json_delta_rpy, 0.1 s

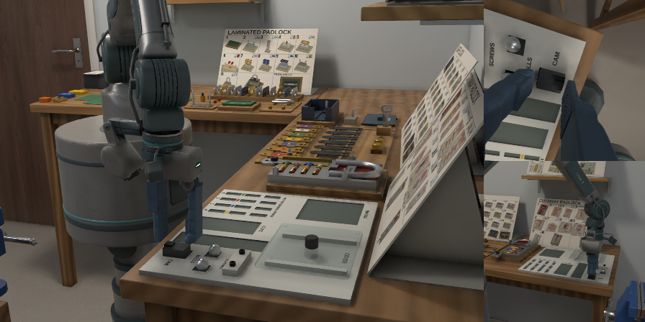R 337 -459 45, -6 0 -100, -100 0 6, 41. Base. Camera 748 -1232 423, -32 90 -29, 95 32 -3

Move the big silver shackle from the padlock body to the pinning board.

{}
